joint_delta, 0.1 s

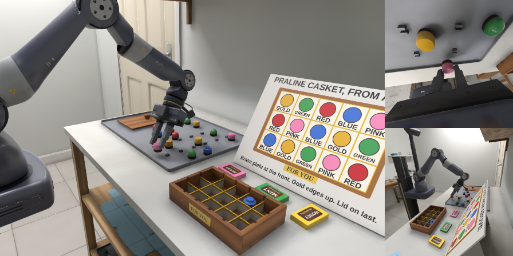R joints 8 57 66 -10 91 -15, 482 -97 52, -57 -10 -81, 18 -98 0, 28. Torso joints 426. Base. Camera 9 -754 393, 65 68 -34, 72 -69 1

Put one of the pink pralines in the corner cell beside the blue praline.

R525479495472516456498 B500500500
